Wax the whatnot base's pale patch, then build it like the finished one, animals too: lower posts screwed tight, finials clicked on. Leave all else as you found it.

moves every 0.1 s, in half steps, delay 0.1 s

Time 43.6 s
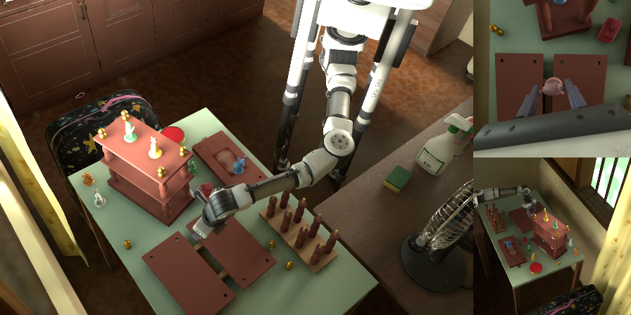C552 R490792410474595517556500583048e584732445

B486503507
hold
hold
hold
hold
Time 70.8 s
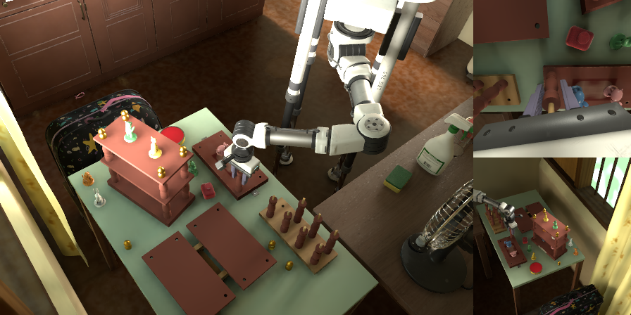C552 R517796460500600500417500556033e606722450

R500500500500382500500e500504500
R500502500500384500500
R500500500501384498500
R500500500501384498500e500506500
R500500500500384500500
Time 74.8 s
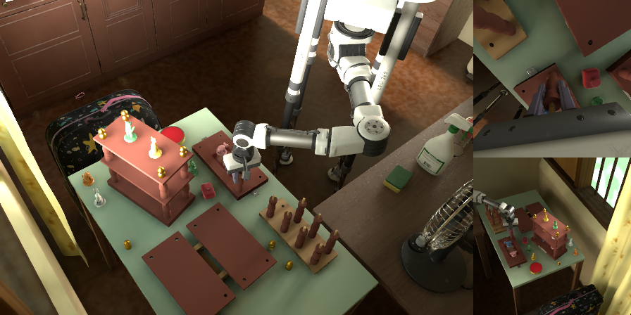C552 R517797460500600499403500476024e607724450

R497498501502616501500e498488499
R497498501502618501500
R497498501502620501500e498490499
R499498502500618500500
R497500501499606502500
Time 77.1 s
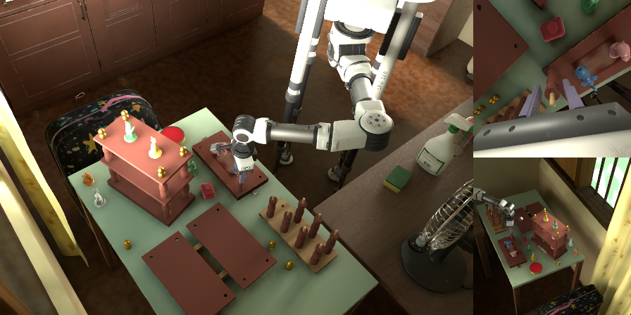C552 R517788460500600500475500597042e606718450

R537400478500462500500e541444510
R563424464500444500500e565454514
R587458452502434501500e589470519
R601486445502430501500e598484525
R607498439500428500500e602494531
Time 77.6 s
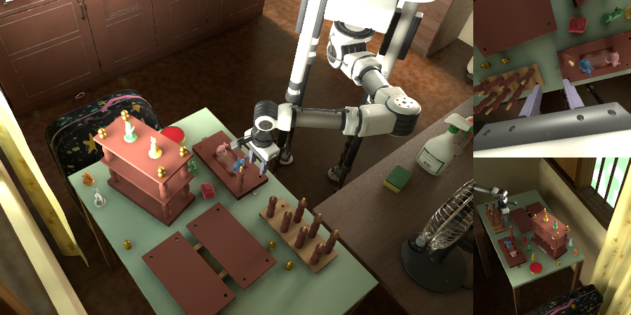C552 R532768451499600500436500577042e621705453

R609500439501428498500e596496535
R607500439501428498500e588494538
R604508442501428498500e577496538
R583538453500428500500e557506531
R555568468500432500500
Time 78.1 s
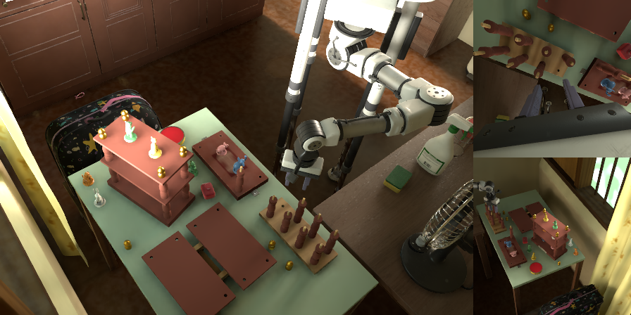C552 R560770435500600500402500520042e645704462

R528572483501454498500
R511558494499480497500
R501532498498494499500
R500512500
R500500500
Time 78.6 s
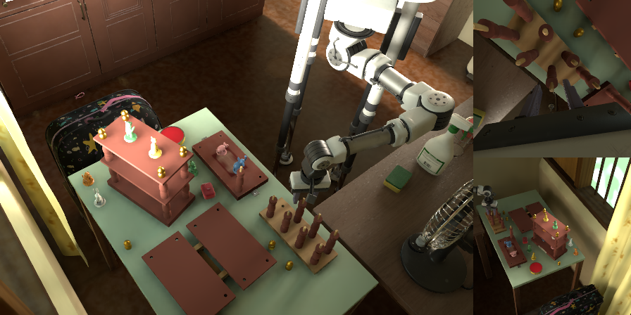C552 R566784432500600500400500491042e650710464

hold
R500500500
R500510500
R500522500
R500534500
R500544500e499514497
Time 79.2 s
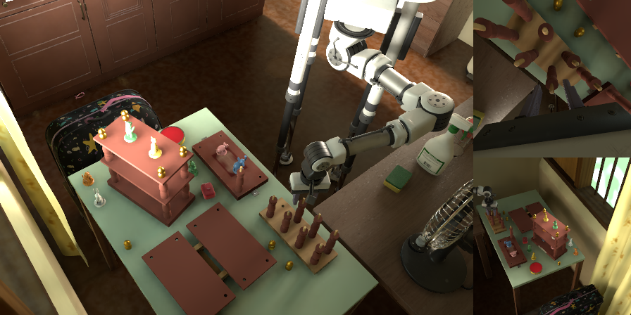C552 R566787432500600500400500492042e650713464

R500546500
R500544500
R500536500
R500526500
R500512500
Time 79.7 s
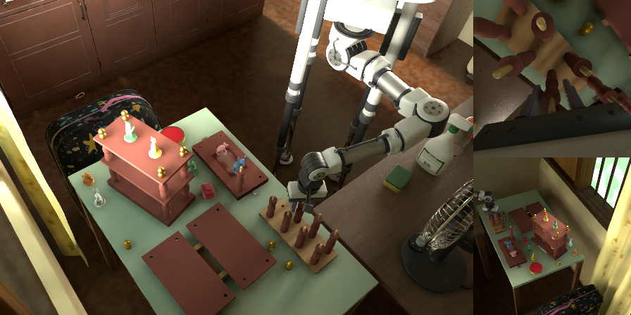C552 R566797432500600500400500492042e649717463

hold
R500500500
R500500500500500500460
R500500500500500500460
R500500500500500500460
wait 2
R500500500500500500468
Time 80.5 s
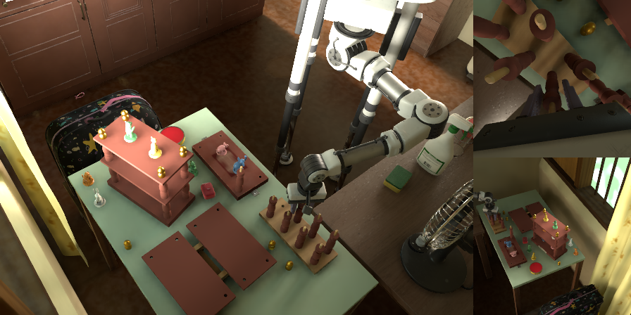C552 R566799432500600500400500492032e649718463

hold
hold
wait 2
R500484500
R497466501
R493438506500492500500e499466502
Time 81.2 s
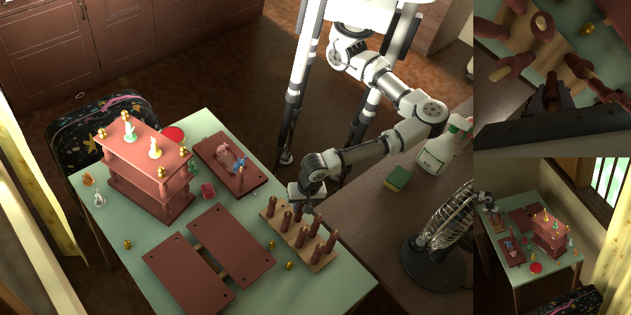C552 R566795432500600500400500492024e649716463

R487414512500480500500e497450503
R477392521500468500500e492438503
R470382529500460500500e484436502
R464378531500454500500e478432502
R458382535503450499500e471432502
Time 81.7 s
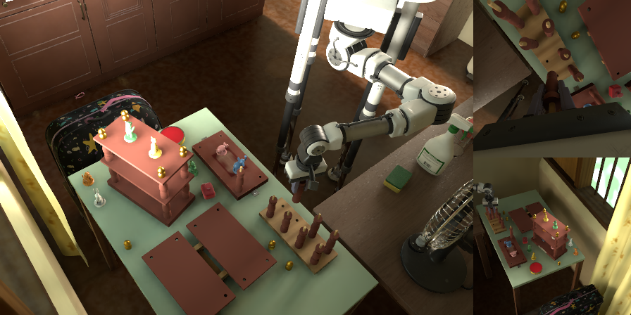C552 R560770437500600499406499467024e648704464

R446396546503440499500e458432499
R433416558502430501500e447464486
R420444568500424500500e437486475
R415470570500420500500e426500469
R412488573500418500500e415498471
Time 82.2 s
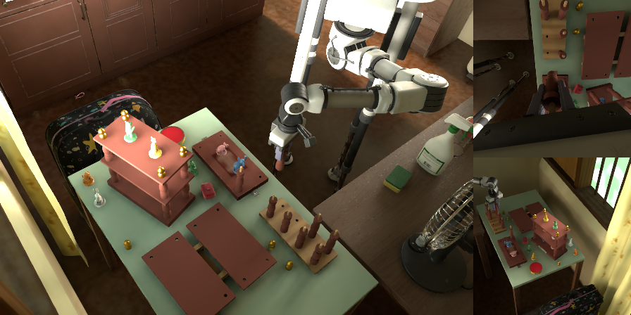C552 R543748451500600499442499419024e636691461

R411498575502418501500e411502474
R411500575502420501500e407492481
R411500575502420501500e401502483
R411500575500418500500e397500490
R411502575500418500500e393510493
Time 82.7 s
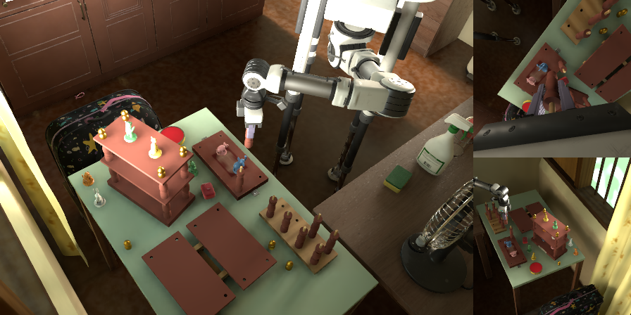C552 R520747471500600500512500401024e612691455

R412502571500418500500e397506501
R415510570500420500500e399498510
R423524565500420500500e406514511
R433538558500418500500e418520511
R441556548499418502500
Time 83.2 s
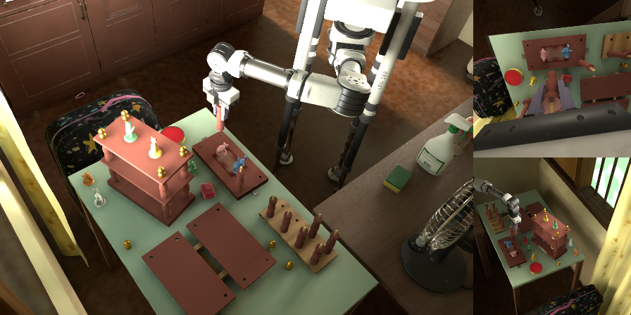C552 R498751490501600500576499435024e584692456

R450572541499418502500
R459588534500420500500
R466602528500420500500e453532510
R471610525499420502500e455536511
R474608522499426502500e458542509
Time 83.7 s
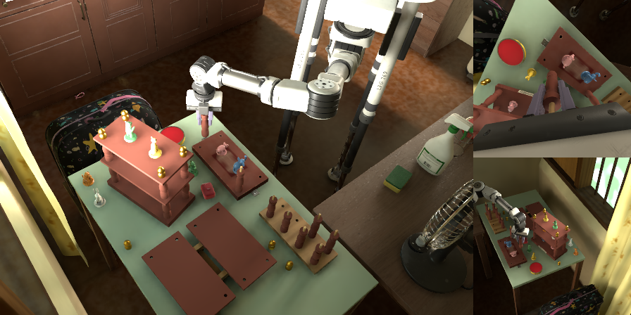C552 R486774500501600500600499504024e567699460

R483590515502452501500e470540506
R493566506502478501500
R498534499
hold
hold
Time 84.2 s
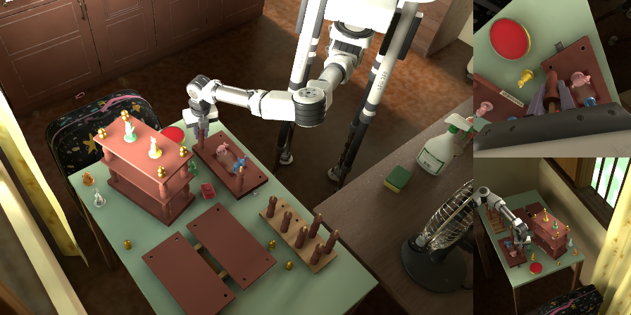C552 R483792502500600501594500534024e560708461

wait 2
R499500502
R499500504
R497502507
R498502510
R498502510
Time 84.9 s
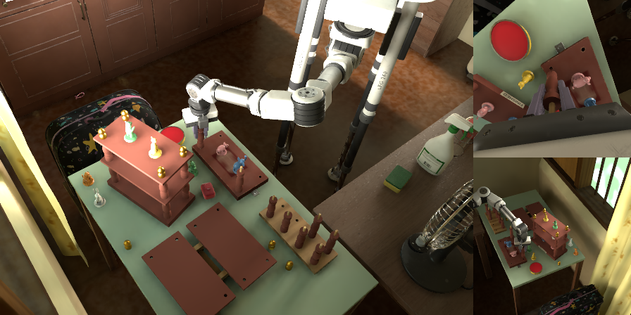C552 R482792504500600500594500533024e559708461

R497502507
R497502507
R496502509
R496502509
R498506506
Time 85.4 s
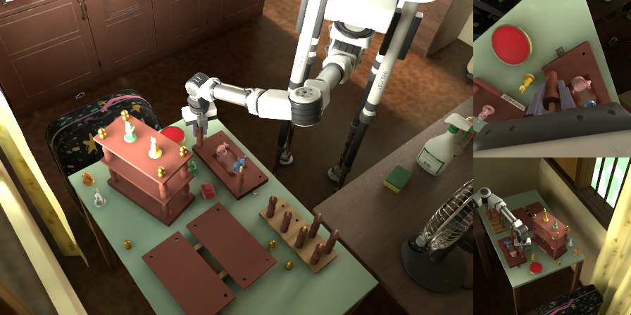C552 R482792506500600500594500533024e558709462

R499508502
R500510500
R500510500
R500510500
R500508500
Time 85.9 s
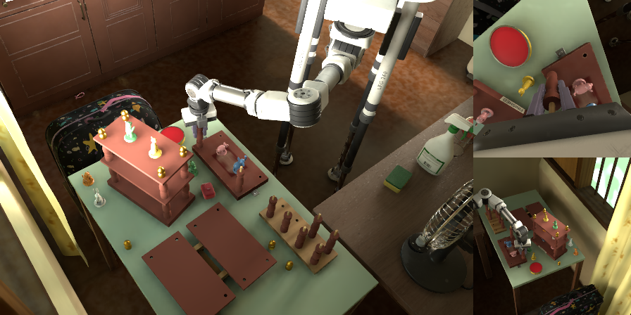C552 R482794506500600500594500533024e557710462

R500500500
hold
hold
hold
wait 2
R500500500500532500500
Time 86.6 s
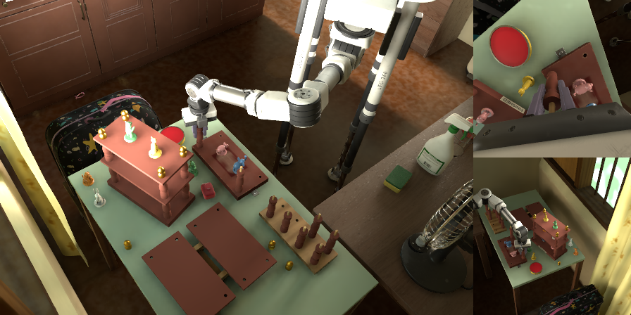C552 R481794506500600500594500533024e557710462

R500500500500568500500e497504501
R500500500500594500500
R502500501500606500500e500502500
R502500501500612500500
R500500500500616500500e503504497
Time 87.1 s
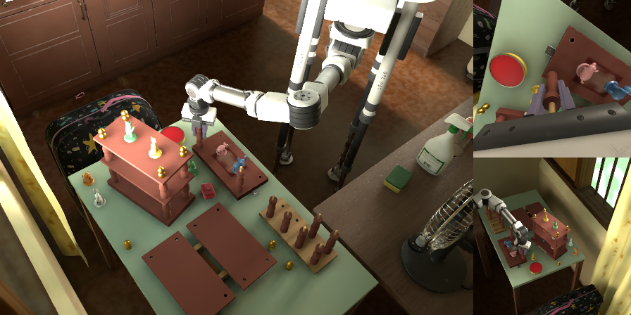C552 R482795506500600500596500472024e557711462

R500500500500616500500
R501500498499616502500e500504500
R501500498502614501500
R501500498502614501500e503500499
R501500498501616503500
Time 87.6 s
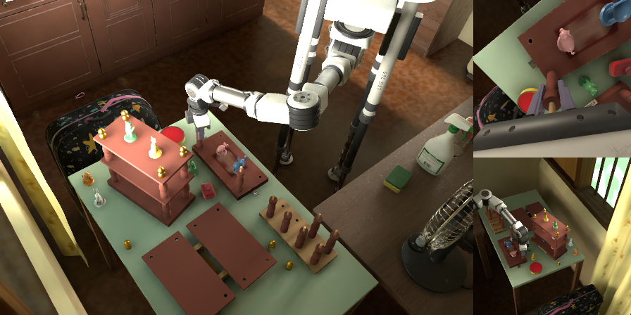C552 R481795506501600500523500403024e557713462

R501500498501616503500e506504496
R501500498502614501500
R501500498502614501500e503502499
R499500497502616501500
R499500497502616501500e506506496
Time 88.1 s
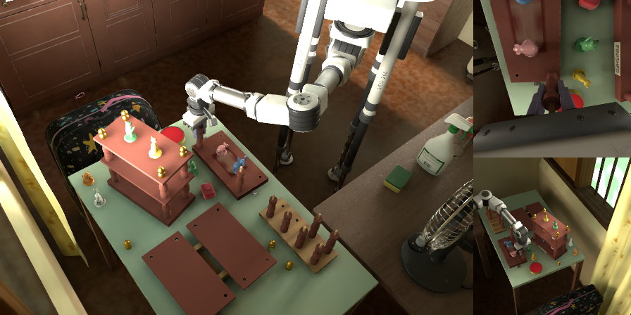C552 R481795506500600499426500432024e557714462

R499500497502614501500e506502496
R499500497502614501500
R499500497502614501500e503502499
R498500499502616501500
R498500499502616501500e500504500
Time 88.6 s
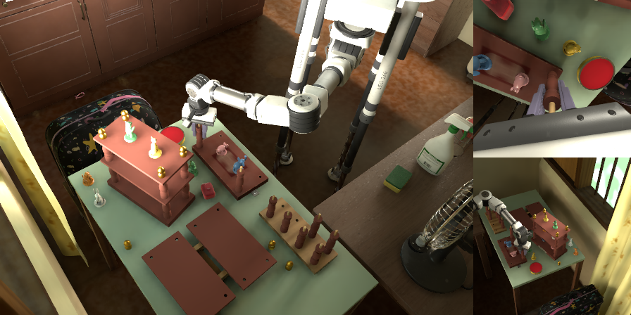C552 R481795506500600499405500531024e557715461

R498500499503614499500
R498500499503614499500e500504500
R498500499503612499500
R498500499503602499500e497500501
R498500499503584499500
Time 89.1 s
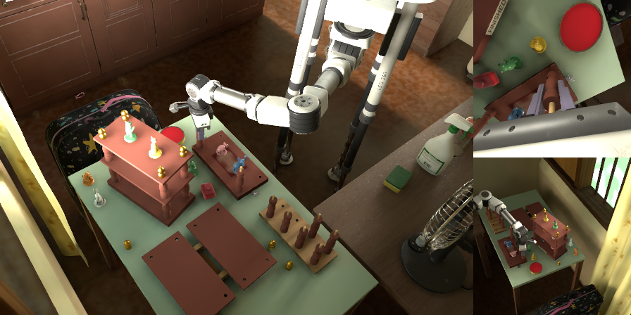C552 R481795506500600499479500598024e558716461

R498500499500550500500
hold
hold
hold
R498500499500494500510
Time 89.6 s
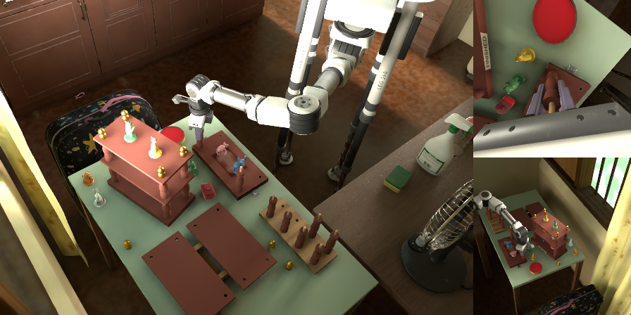C552 R481795506500600500519500598024e558716461

R498500499500484500509
R498500499500464500500
R500500500501440498500e500498500
R499500502501414498500e500496500
R499500502500396500500e500496500
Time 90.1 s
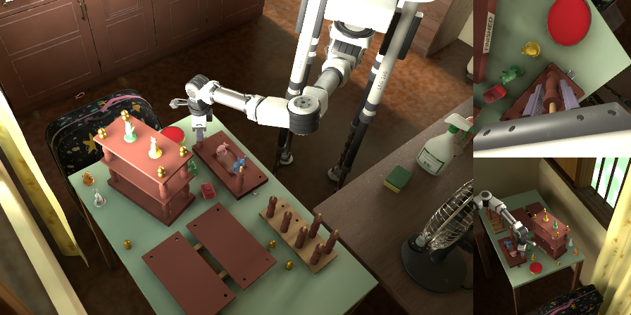C552 R481795506500600500486500599033e558716461

R500500500500388500500e503494499
R501500498500384500500
R500500500500384500500e503496499
R500500500500384500500
R500500500501384498500e497492503
